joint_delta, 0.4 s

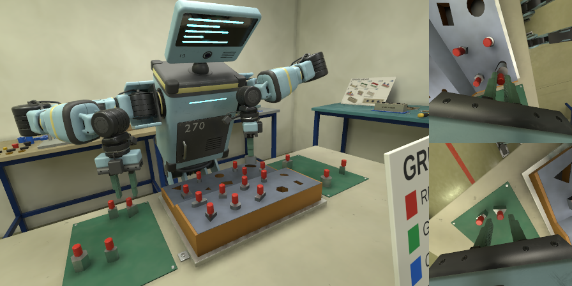R joints 125 86 -101 133 -91 88 -112, 344 -376 77, 1 1 -100, 36 93 1, 34. L joints 135 25 -106 128 -80 74 -23, 342 71 99, 1 1 -100, -84 54 0, 15. Torso joints 421. Base. Camera 965 -391 378, -86 43 -29, 47 88 -7

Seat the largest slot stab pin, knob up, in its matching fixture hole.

R498499499500497504504500 L498500500498501499502496 B500500500
